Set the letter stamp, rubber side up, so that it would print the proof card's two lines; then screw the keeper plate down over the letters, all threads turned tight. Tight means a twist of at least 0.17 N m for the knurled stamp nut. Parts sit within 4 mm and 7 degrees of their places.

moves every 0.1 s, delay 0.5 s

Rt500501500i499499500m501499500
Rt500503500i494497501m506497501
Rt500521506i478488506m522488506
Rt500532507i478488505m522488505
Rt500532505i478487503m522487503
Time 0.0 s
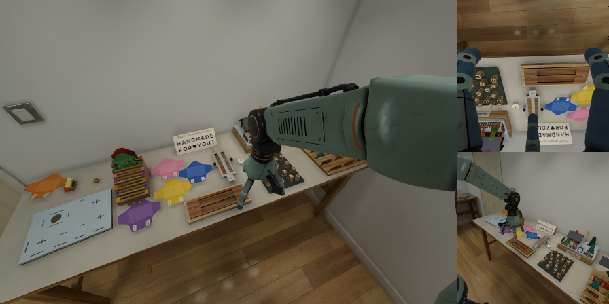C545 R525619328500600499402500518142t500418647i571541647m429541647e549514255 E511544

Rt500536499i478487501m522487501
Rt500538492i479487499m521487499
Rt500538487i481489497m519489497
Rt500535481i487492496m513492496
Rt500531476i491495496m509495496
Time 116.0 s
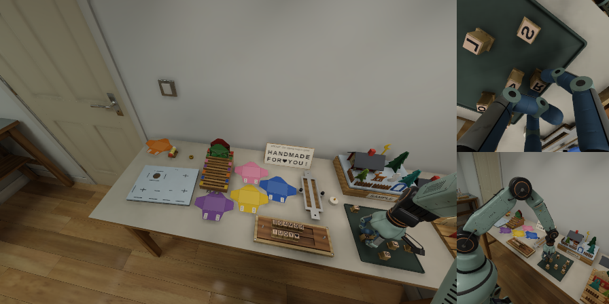C545 R638674310500600500401500515031t500529602i518510647m482510647e599540275 E511544

Ri496499500m506498498
Ri495499499
Ri493499498m506499498
Rm507499497
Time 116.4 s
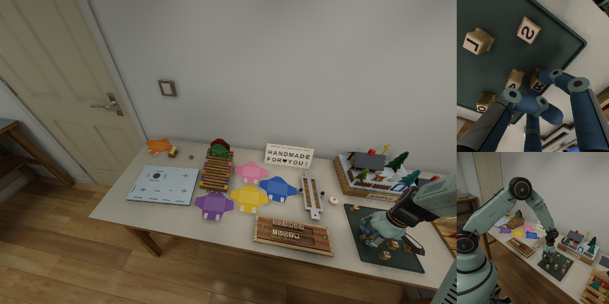C545 R638674310500600500401500515027t500529602i516509647m484509647e599540275 E511544

Ri493500498m507500498
R500498500
R500488500
R498477500
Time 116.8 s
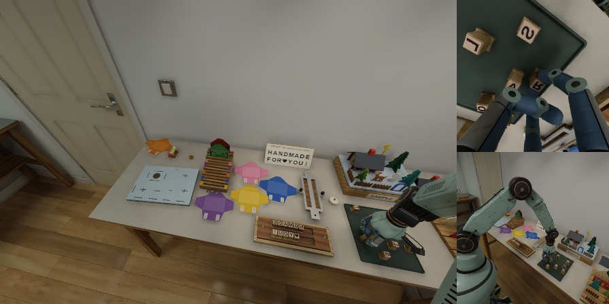C545 R638674310500600500401500515026t500529602i516508648m486508647e599540275 E511544

R489469499
R477467499
R461476499
R448487499499499500500
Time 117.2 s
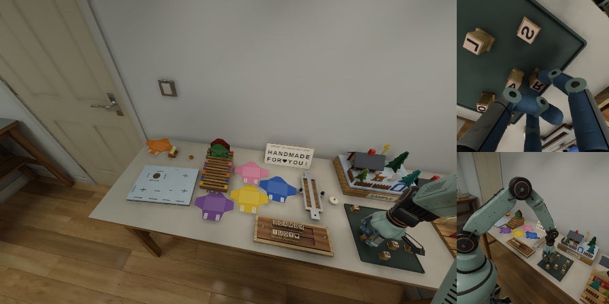C545 R638673310500600500401500515026t500529602i516509648m486508647e598539274 E511544

R443495499
R442498498
R442500498499500501500
R442501499
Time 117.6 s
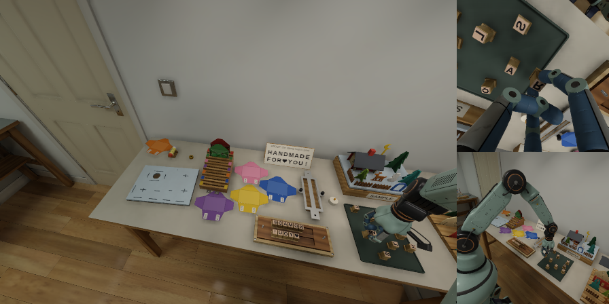C545 R631660310501600500401501515026t500529602i516509648m486508647e589529269 E511544

R442502499499500501500
R445504499
R455509499499500501500
R468515499
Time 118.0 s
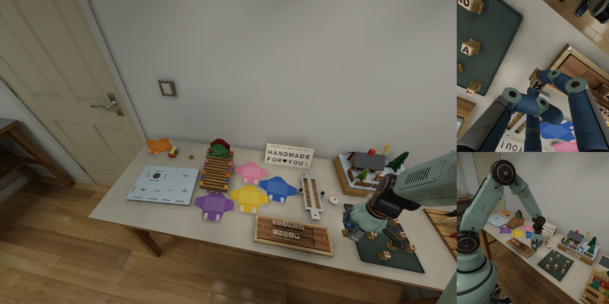C545 R606658309501600499401502514026t500529602i516509648m486508647e576523267 E511544

R483518500
R495517500
R500510500
R501503500500500500500
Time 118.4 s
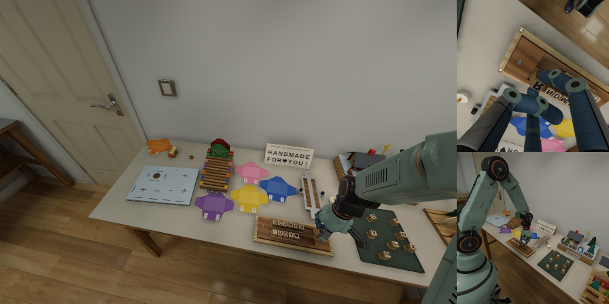C545 R582659309502600498401502514026t500529602i516509648m486508647e567521268 E511544

hold
R500500500
R499501500
R497502501499499499500
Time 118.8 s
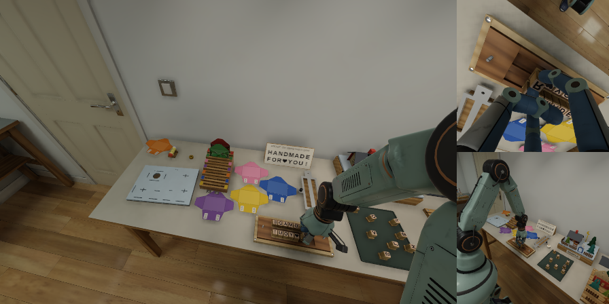C545 R576666308501600497401501514026t500529602i516509648m486508647e566525273 E511544

R495502501498499498500
R496503501498500498500
R499504501
R500505500
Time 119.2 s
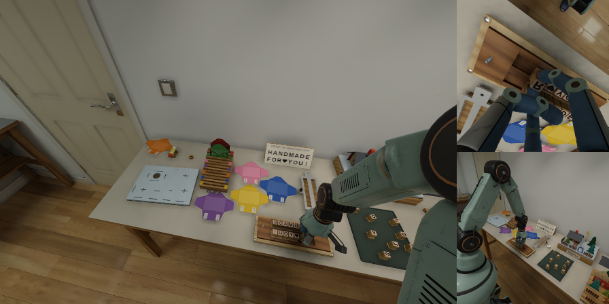C545 R576666308501600497401501514026t500529602i516509648m486508647e566525273 E511544

R500505500
R499505500
R499504500
R499502500
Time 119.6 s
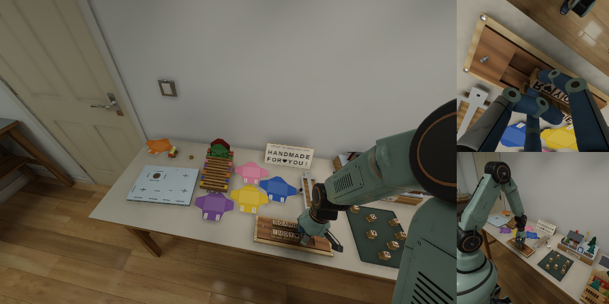C545 R574668309503600495401504513026t500529602i516509648m486508647e565526275 E511544

hold
hold
Ri502501500m497501500
Ri503502500
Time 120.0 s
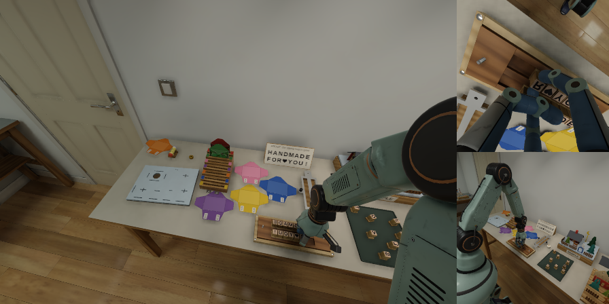C545 R574670308503600495401504513026t500529602i516509648m486508647e565527276 E511544

Rm498502500
Rm498502500
Ri499500500
Rm497502500
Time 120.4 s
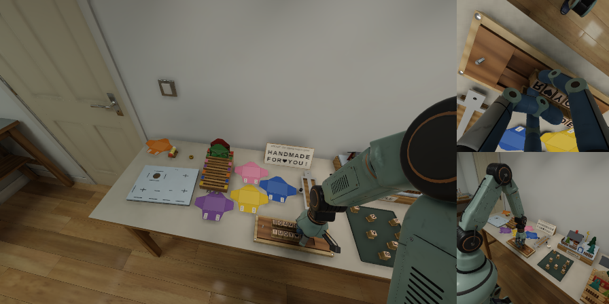C545 R574670309503600495401504513026t500529602i516509648m485508647e565527277 E511544

hold
Rm496501500
Rm494502501
Rm493502502
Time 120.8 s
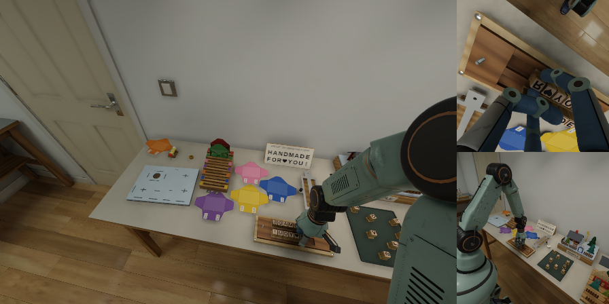C545 R574670308503600495401504513030t500529602i518511648m484510647e565527277 E511544

R499501501m494501502
hold
R500499501m496502502
R504489502500502500500m497503502
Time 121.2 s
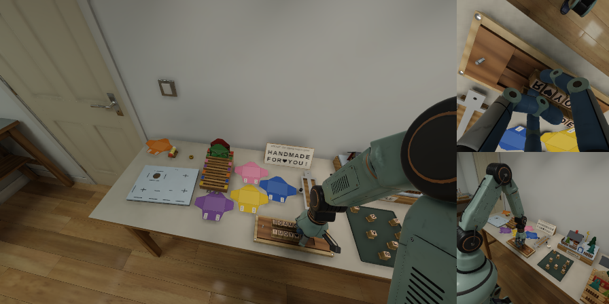C545 R574670308503600495401504513030t500529602i517510648m483510646e565527277 E511544

R510479503500507500500m498504501
R528481506501515500500i501500500m501502500
R547488511501522499500i502501499m501500499
R558494514501526499500i503501499m501499499
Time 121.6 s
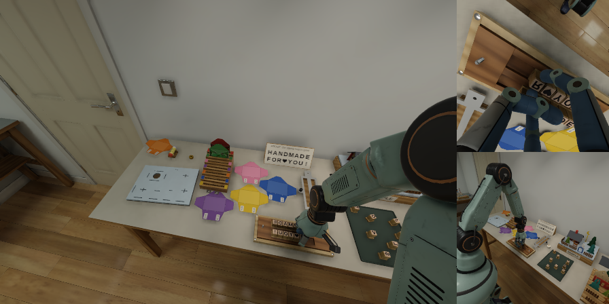C545 R574669309503600495401504513031t500529602i517510648m481509647e565527276 E511544

R561497515502526500500
R563498515502526499500i501500499
R563499515501526499500
R563500515501526499500
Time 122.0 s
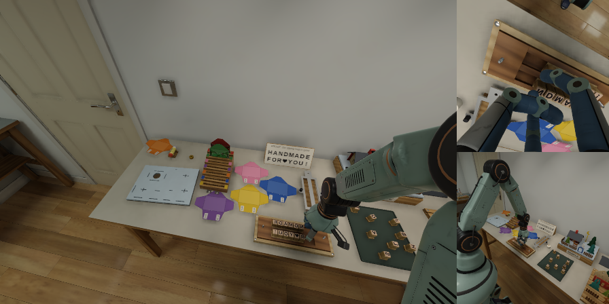C545 R586662312503600496406504534033t500529602i518510648m479513648e570524272 E511544

R562501515502526499500
R562502515502526500500
R561503515502526500500
R555507513502525500500
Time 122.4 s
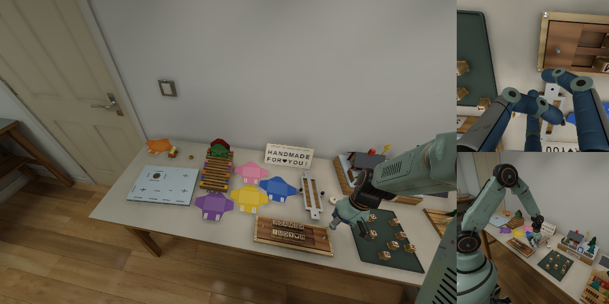C545 R612661318501600497426503568033t500529602i519511647m480512647e582530274 E511544

R546510511501522499500
R529514507501515499500
R513515504501508499500i500501500
R504510502
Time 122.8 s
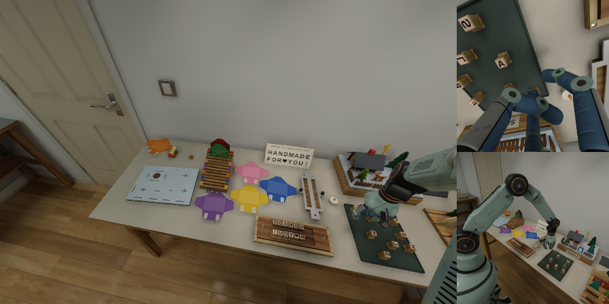C545 R639662325500600499458501591033t500529602i519511647m480512647e596540277 E511544

R501503501500501500500
hold
hold
R499505499
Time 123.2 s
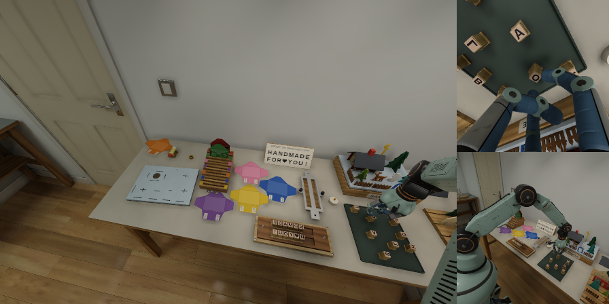C545 R653668328500600500481500598033t500529602i519511647m480512647e605550280 E511544

R499510498
R500512498
R500510499
R500507500
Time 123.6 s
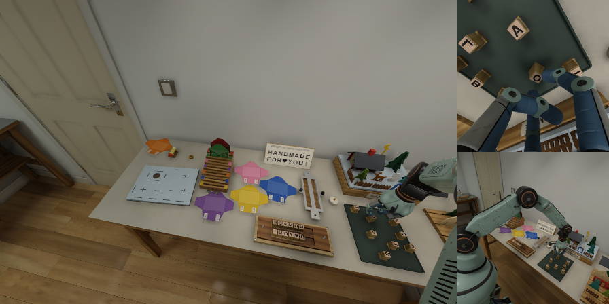C545 R654668328500600500482500598033t500529602i519512647m480512647e605551280 E511544

R500504500
R500502500
hold
hold
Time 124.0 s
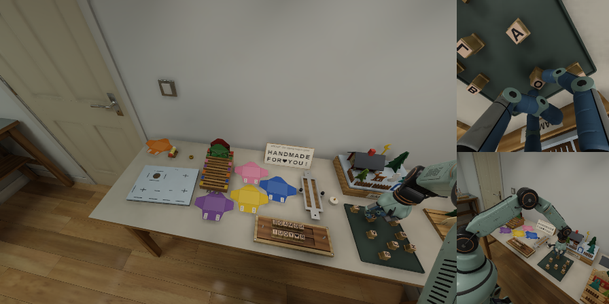C545 R653673327500600500482500598033t500529602i519512647m480512647e606553281 E511544

Ri498498501m502498501
hold
Rm503498500
Ri497498499m504498499
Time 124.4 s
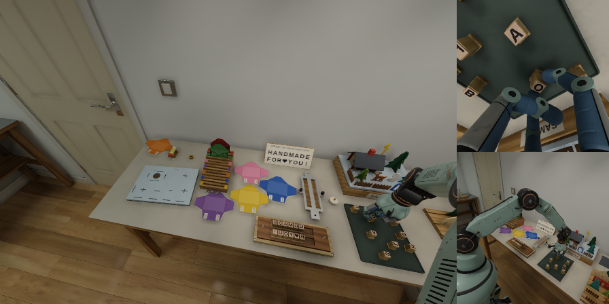C545 R653674328500600500482500598033t500529602i519512647m480512647e606554281 E511544

Ri496498499m504498499
Ri496498499m504498499
Rm504498499
Ri496499500m505498499
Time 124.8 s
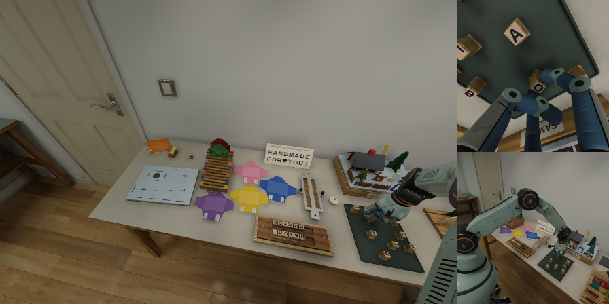C545 R653674328500600500482500598030t500529602i518510648m482510648e606554281 E511544

hold
Ri495499499m506499498
Ri493499497m507499497
Rm507500498
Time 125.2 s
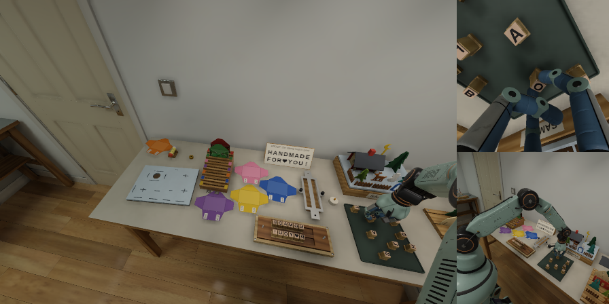C545 R653674328500600500482500598027t500529602i516508647m484508647e606554281 E511544

R500499500
R500489500
R498477500500499500500
R489468497500493499500
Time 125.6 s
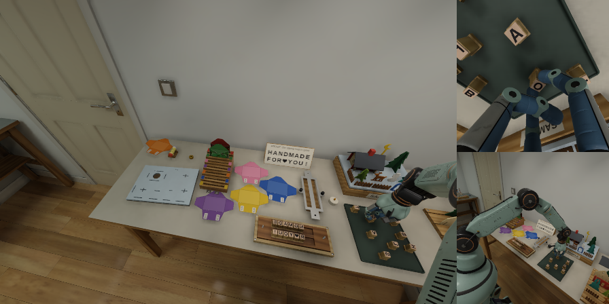C545 R653674328500600500482500598026t500529602i515508648m485508647e606554281 E511544

R477467493500486500500
R461475489500479500500
R450487486499475500500
R445494485499474500500
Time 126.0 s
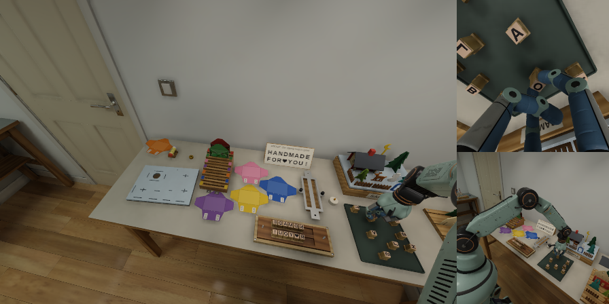C545 R653669328500600500481500598026t500529602i515508647m485508648e605551280 E511544

R444498485499475500500
R444499484499475501500
R444500484499475501500
R444501485499474500500
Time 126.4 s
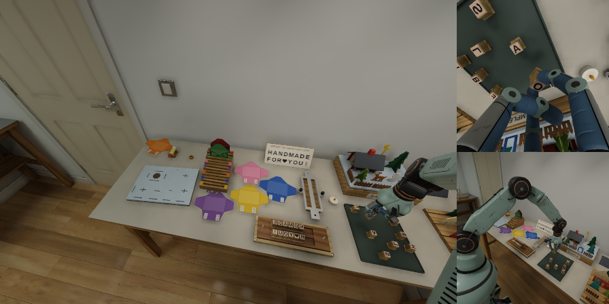C545 R638658323501600500454500589026t500529602i515508647m485508648e594537275 E511544

R444501485499474500500
R445502485499475501500
R447504485499475501500
R457509488499477501500
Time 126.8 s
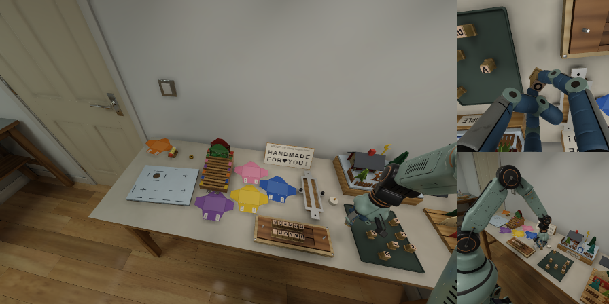C545 R613658316501600500424501565026t500529602i515508647m485508648e582527271 E511544

R468514491499481501500
R483518495499489501500
R495517499
R500510500
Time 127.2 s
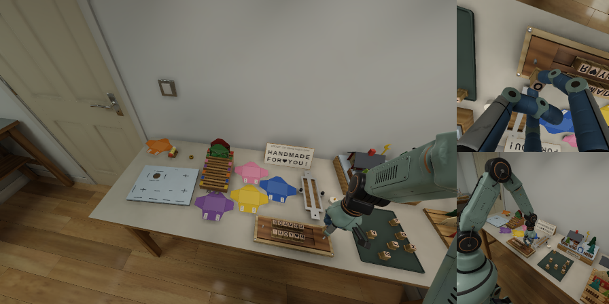C545 R590659310502600499405502532026t500529602i515508647m485508648e571522267 E511544

hold
hold
R500500500
hold
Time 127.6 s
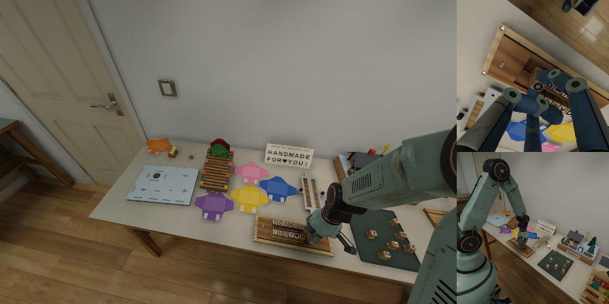C545 R581665307501600498401502514026t500529602i515508647m485508648e568524272 E511544

R498500500502502500500
R495500500503505500500
R496501500
hold
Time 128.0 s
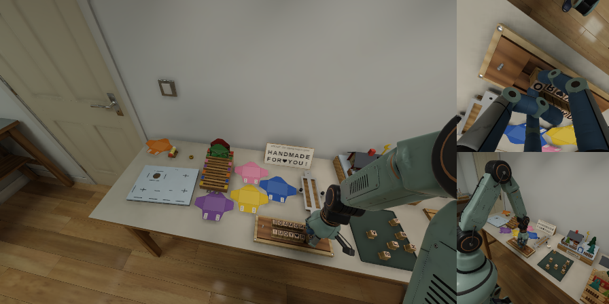C545 R581666307501600498401501514026t500529602i515508647m485508648e569525272 E511544

R500503500
R500504500
R500505500
R499505500
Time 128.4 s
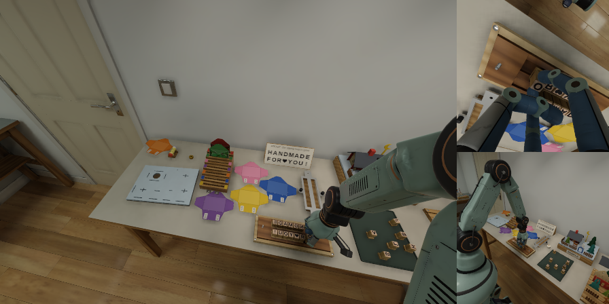C545 R580666307501600501402501519026t500529602i515508647m485508648e568524272 E511544

R499505500
R499504500
R499502500
R499501500
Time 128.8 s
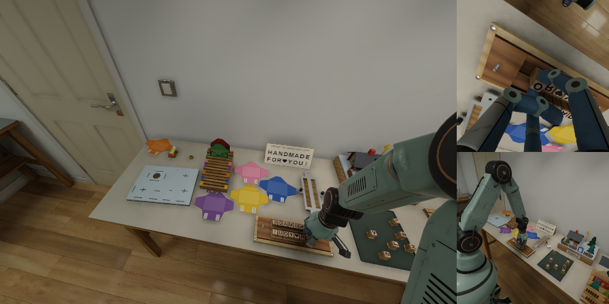C545 R579668307501600500402501519026t500529602i515508647m485508648e568525273 E511544

hold
hold
hold
Ri503502500m497502500
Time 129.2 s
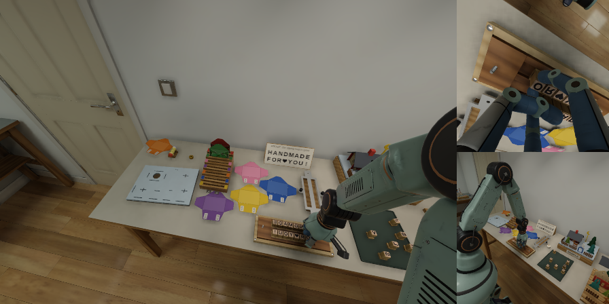C545 R579670307501600501402501519026t500529602i515508647m485508648e569526274 E511544

hold
hold
Ri503501500m497502500
Ri502501500
Rm498501499
